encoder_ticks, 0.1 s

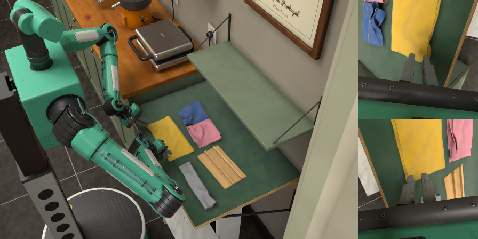R joints 44 46 -101 123 -7 -69 10, 434 -144 42, 66 14 -74, 75 -1 66, 14. L joints 66 29 -127 121 -1 -77 32, 427 87 42, 66 -14 -74, -74 0 -67, 14. Torso joints 764. Base. Camera 25 -1251 1504, 28 63 -72, 89 -45 -5
2546,2572,901,3447,1963,1261,2159,14,2793,2379,605,3424,2031,1168,2415,14,764,0,0,2048

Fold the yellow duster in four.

2541,2578,900,3469,1958,1244,2158,14,2792,2382,606,3447,2030,1147,2412,14,764,0,0,2048
